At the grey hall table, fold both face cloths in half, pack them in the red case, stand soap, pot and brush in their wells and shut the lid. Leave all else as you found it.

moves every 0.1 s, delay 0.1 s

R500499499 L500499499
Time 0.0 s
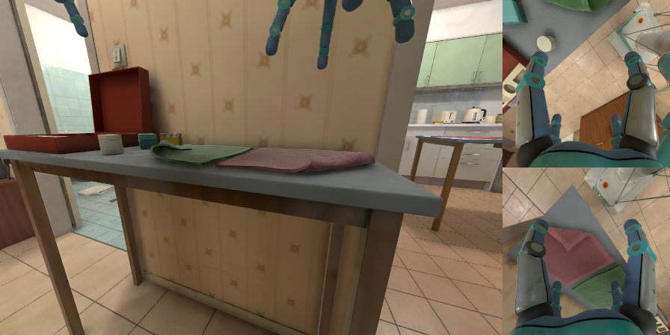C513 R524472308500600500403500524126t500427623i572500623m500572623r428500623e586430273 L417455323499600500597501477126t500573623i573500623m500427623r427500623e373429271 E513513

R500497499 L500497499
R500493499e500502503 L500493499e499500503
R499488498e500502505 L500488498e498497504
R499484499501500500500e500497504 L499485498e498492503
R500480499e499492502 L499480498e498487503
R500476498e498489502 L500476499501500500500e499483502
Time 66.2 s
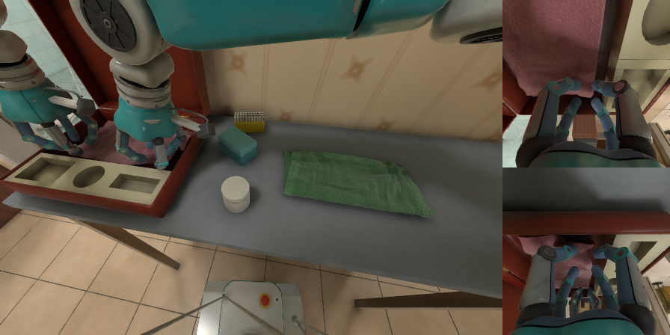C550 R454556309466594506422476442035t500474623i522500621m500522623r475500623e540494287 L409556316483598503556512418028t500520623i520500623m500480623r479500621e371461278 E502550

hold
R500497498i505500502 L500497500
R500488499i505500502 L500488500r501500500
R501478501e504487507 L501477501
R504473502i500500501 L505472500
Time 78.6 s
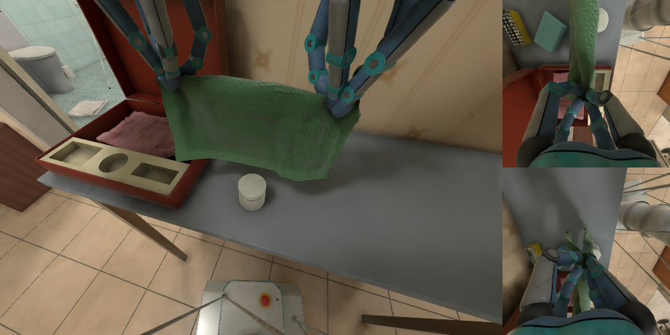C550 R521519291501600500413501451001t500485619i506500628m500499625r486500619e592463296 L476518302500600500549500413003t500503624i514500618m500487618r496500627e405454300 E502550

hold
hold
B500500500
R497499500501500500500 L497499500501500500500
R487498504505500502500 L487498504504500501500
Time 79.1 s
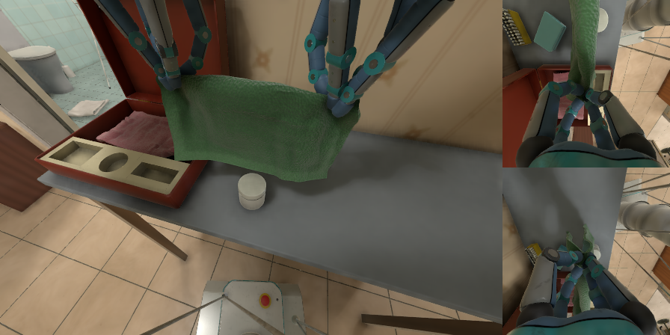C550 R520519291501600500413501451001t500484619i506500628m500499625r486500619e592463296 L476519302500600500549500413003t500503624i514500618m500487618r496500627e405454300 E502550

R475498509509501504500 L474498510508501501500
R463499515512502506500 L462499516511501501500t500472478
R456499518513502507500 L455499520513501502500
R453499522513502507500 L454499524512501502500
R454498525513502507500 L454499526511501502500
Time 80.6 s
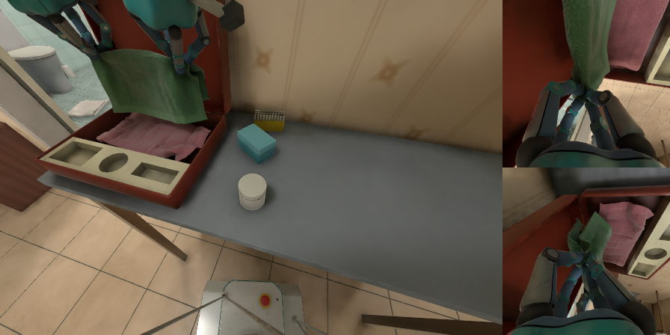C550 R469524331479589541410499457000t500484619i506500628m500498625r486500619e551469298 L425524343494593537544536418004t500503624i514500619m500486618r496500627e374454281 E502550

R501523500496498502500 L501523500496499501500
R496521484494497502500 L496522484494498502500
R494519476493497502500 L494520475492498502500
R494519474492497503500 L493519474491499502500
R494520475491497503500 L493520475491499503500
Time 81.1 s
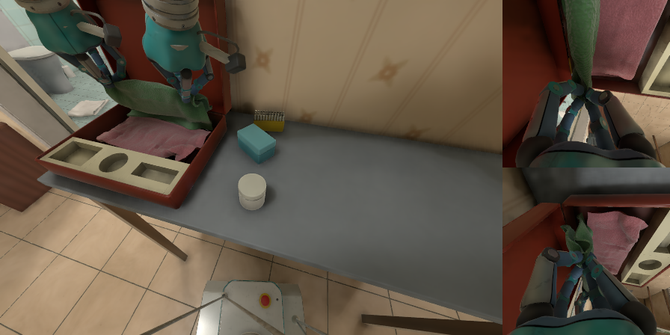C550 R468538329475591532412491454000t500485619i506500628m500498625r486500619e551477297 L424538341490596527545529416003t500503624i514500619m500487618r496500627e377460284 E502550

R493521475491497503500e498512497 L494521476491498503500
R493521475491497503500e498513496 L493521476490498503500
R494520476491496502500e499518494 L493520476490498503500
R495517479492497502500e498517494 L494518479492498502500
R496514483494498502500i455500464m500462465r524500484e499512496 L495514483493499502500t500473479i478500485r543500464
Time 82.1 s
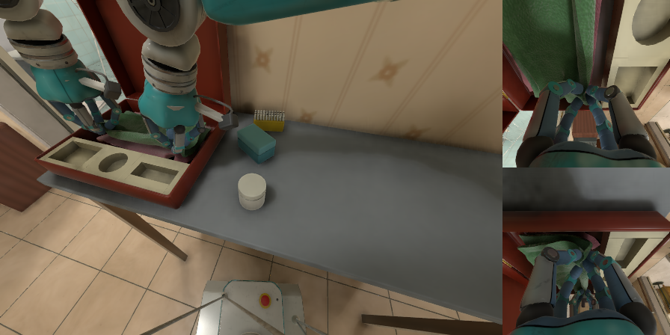C550 R464552312467594510416476451013t500480622i512500625m500506622r481500622e551488293 L419552324483598505547512413016t500512623i516500621m500483622r491500624e376466284 E502550

Rt500497501i509500498m500515499r495500501 Lt500507500i503500502m500497502r488500499
Rm500505500r499500500 Lt500502500i501500500m500499500r497500500
Rt500501500m500499502 Li499500499m500501499r501500501
Rr501500500 L501498499t500499500r502500501
hold
hold
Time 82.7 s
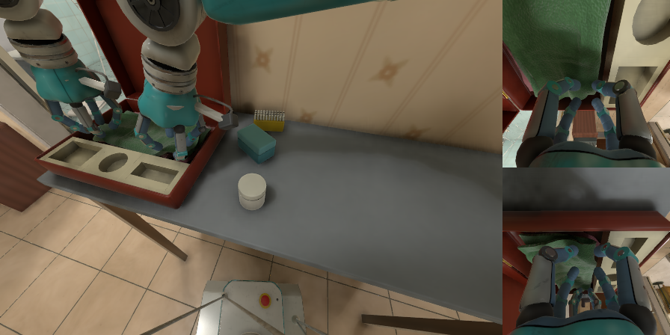C550 R463552312467594510416476451037t500475624i524500623m500526623r475500623e551488293 L420552324483598505547512413027t500520623i520500623m500480623r479500623e376466284 E502550

R500497499 L500496500t500501500i502500500m500498500r499500500
R500488499t500498500i503500501m500502500r498500500 L500488500t500506500i507500500m500493500r494500500
R502478499t500496500i504500501m500503500r496500500 L501478499t500506500
R507472498t500488500i512500500m500512500r488500500 L505473497
R513471496500499500500 L512473496t500504500i504500500m500496500r496500500e502485502
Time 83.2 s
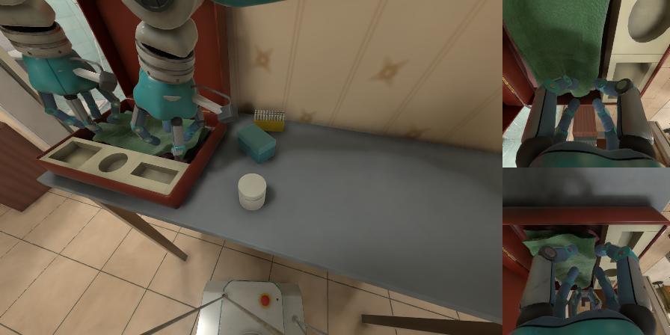C550 R464548312467594510416476451039t500474624i526500623m500526623r474500623e552486294 L420548324483598505547513413036t500525623i525500623m500475623r475500623e376464283 E502550

R526472494 L524474494500498499500t500511500i511500500m500489500r489500500e508487508
R538475492499498498500 L536476492500495498500t500518500i518500500m500482500r481500500
R548481492499496496500 L544483492501490498500t500521500i522500500m500478500r478500500
R551485493500494496500 L547489495502485497500
R553491494500494495500 L546495496502483496500
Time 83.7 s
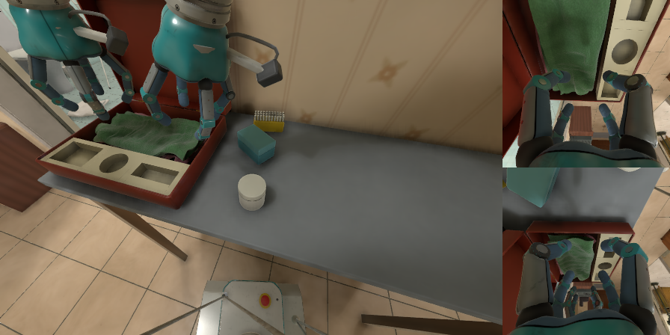C550 R480535309469595508417478448060t500463624i536500623m500537624r463500623e568479298 L434536321485599505554512417072t500543623i542500623m500458623r458500623e381459288 E502550

R554493495499494494500 L545498496502483496500
R553493495499493494500 L544499497502483496500
R553493495500493495500 L544499497502483495500
R554493495500493495500 L544498497502483495500
R554493495499493494500 L544498496502483496500e533503513
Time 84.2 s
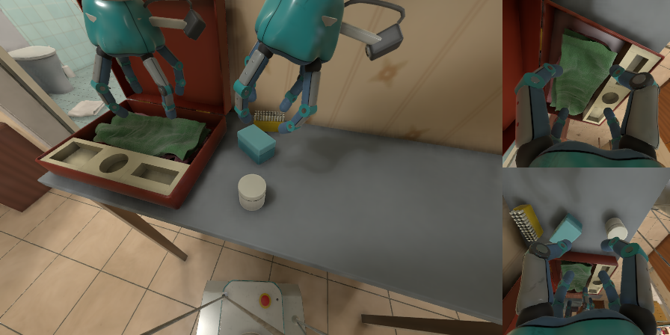C550 R509531306477597505423485439060t500463624i536500623m500537623r463500623e592474295 L459535320491600504578509438088t500551623i551500623m500449623r449500623e397464297 E502550

R553493495499493494500e540483483 L544498496502483496500e532504511
R553493495500493494500 L544499496502483495500e532507509
R553493495500494494500 L544499496502483495500
R554493495499494494500 L544499497502483496500
R554493495500493495500 L542502497502484496500
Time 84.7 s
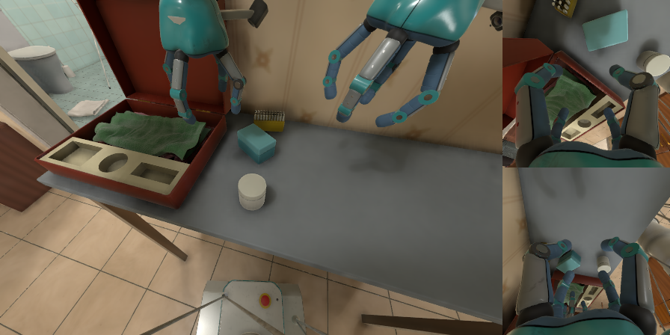C550 R538528303487599502430492429060t500463624i536500623m500537623r463500623e614465285 L483535318498600505594504466088t500551623i551500623m500449623r449500623e415466303 E502550

R553493495500493495500 L539507497502485496500
R552493495500493494500 L529516498502489497500
R550493495500494494500 L518523500501493498500
R542494496499495496500 L509525500
R532495497499496497500 L503521501501499499500
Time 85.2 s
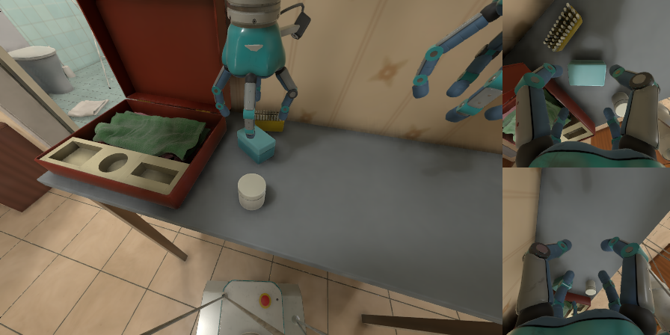C550 R564525301496600500438498422060t500463624i536500623m500537623r463500623e631458268 L500540318502600508599499489088t500551623i551500623m500449623r449500623e430473304 E502550

R518497498500498498500 L500511500
L499503500
hold
hold
L500498499
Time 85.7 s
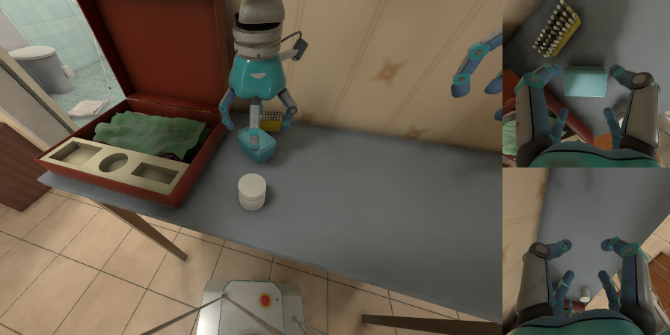C550 R576523300500600499441499419060t500463624i536500623m500537623r463500623e635456261 L502548318503600508600498490088t500551623i551500623m500449623r449500623e431476303 E502550

hold
L500500499
L500509500
L499518501500501501500
L499520501
L500518501
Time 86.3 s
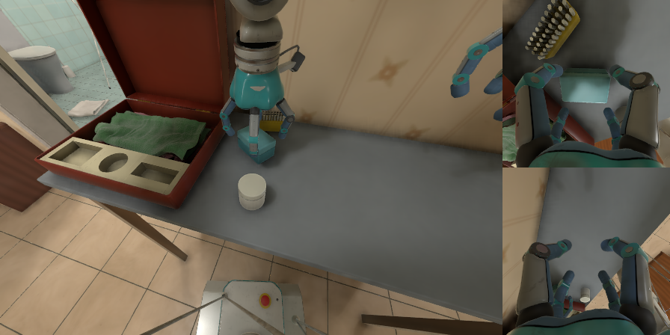C550 R576523300500600499441499419060t500463624i536500623m500537623r463500623e635456262 L502552319502600508599499490088t500551623i551500623m500449623r449500623e432479303 E502550

L500511501
hold
hold
Lt500495500i496500500m500504500r504500500
Lt500494500i495500500m500505500r505500500
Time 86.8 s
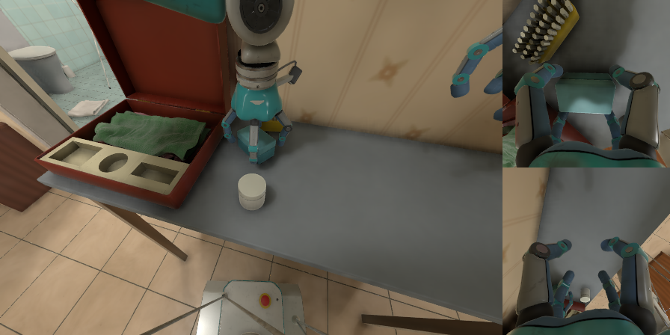C550 R576523300500600499441499419060t500463624i536500623m500537623r463500623e635456262 L502557319502600508599499489088t500551623i551500623m500449623r449500623e433482302 E502550

Li495500500m500505500r505500500
Lt500496500i495500500m500505500r505500500
Lt500496500i495500500m500505500r505500500
Lt500496500i495500500m500505500r505500500
Lt500495500i495500500m500505500r505500500
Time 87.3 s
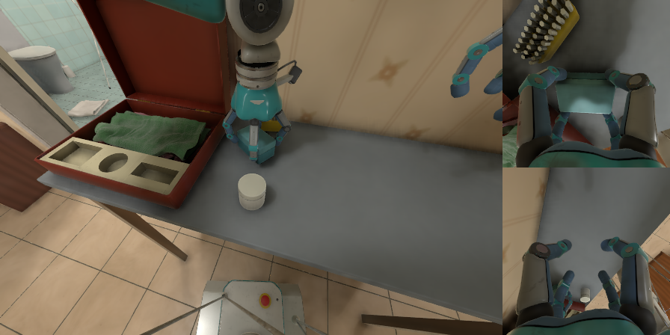C550 R576523300500600499441499419060t500463624i536500623m500537623r463500623e635456262 L502557319502600508599499489073t500543623i544500623m500456623r457500623e433482302 E502550

Lt500495500i495500500m500505500r505500500
Lt500501500i499500500m500501500r500500501
Lt500496499i494500499m500507499r507500499
Lt500491498i487500497m500513497r514500497
Lt500487497i482500496m500518496r519500496
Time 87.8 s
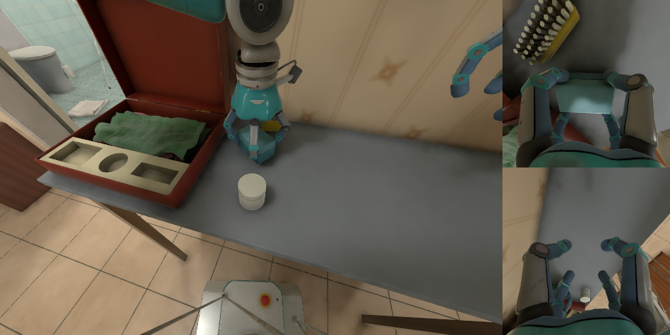C550 R576523300500600499441499419060t500463624i536500623m500537623r463500623e635456262 L502557319502600508599499489067t500540623i541500623m500460623r459500623e433482302 E502550

Lr517500496
hold
hold
L500485498
L499470497
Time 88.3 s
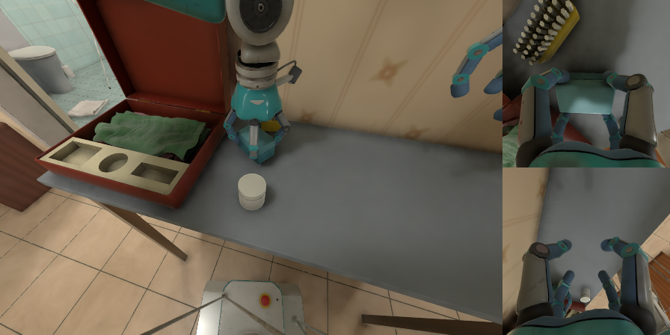C550 R576523300500600499441499419060t500463624i536500623m500537623r463500623e635456262 L502557319502600508599499489065t500539623i539500623m500461623r461500623e433482302 E502550

L496457497
L490452496500499500500
L476460494500495500500
L461474493499492500500
L451487493499490500500
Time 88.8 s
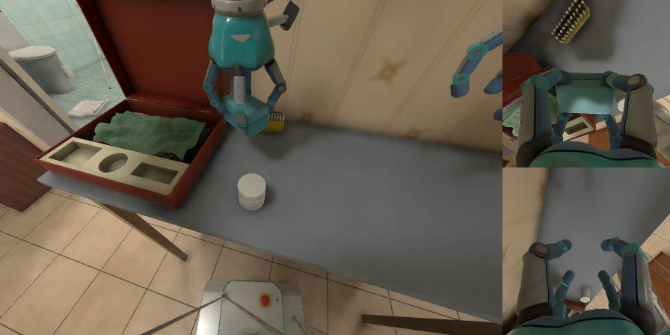C550 R576524300500600499441499419060t500463624i536500623m500537623r463500623e635456262 L494536317502600509600499494065t500539623i539500623m500461623r461500623e425470304 E502550

L447495493500489500500
L446498493500489500500
L446499493500489500500
L447499493500489501500
L447499493500489501500
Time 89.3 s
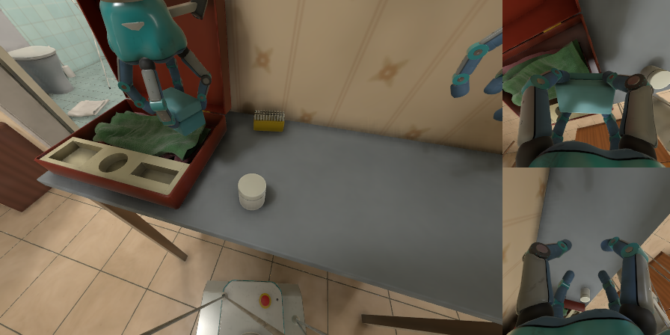C550 R576523300500600499441499419060t500463624i536500623m500537623r463500623e635456262 L469534314501600509599498512065t500539623i539500623m500461623r461500623e398467298 E502550

L447499493500489500500
L447498493500489500500
L446498493499489500500
L447499493499489500500
L447499493500489501500e469485464
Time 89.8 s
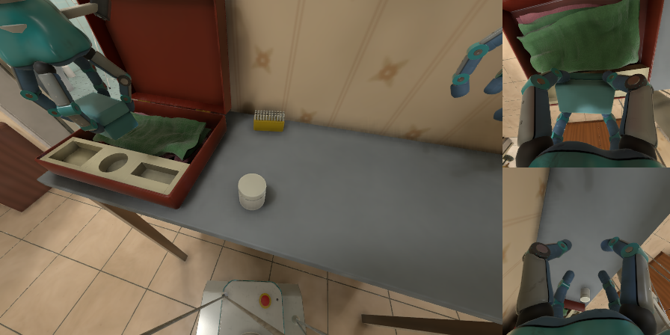C550 R576523300500600499441499419060t500463624i536500623m500537623r463500623e635456262 L437534310499600508594498535065t500539623i539500623m500461623r461500623e375463282 E502550

L450500493500490501500
L461507495500492500500
L473514496500494500500
L485518498
L494518499
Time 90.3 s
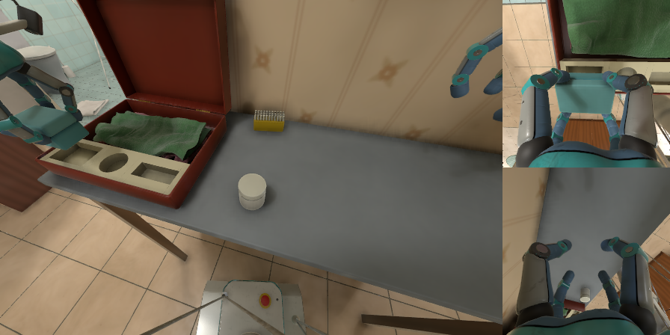C550 R576524300500600499441499419060t500463624i536500623m500537623r463500623e635456262 L416539308497600508587499549065t500539623i539500623m500461623r461500623e362458266 E502550

L499511499
Li484501497r516501497
Li484501497r516501497
Li484501497r516501497
Li484501497r516501496
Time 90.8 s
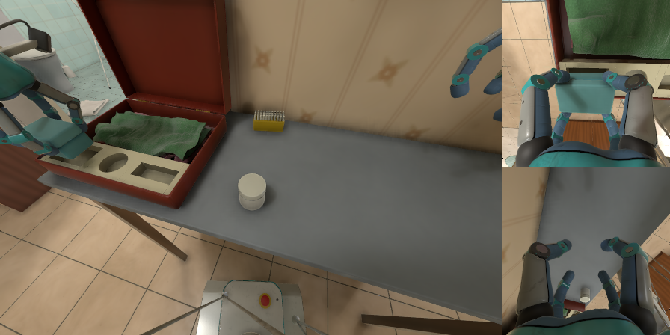C550 R576524300500600499441499419060t500463624i536500623m500537623r463500623e635456262 L415544308497600508588499548065t500539623i539500623m500461623r461500623e362461266 E502550

Li484501497r516501496
L500499500i484502497r516501496
L500500500501500499500i484502497r516502497
L500502501i484502497r516502497
L500503500i484502497r516502497
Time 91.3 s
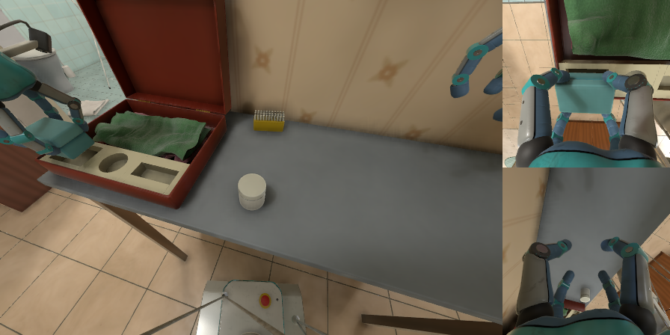C550 R576524300500600499441499419060t500463624i536500623m500537623r463500623e635456262 L415544308498600508588498548065t500539623i539500623m500461623r461500623e362461266 E502550

L500505499i484502497r516502496
L500505499i484502497r516502496
L500504499i484502497r516502496
L500504499500500499500i484502497r516502497
L500504500i484502497r516502497
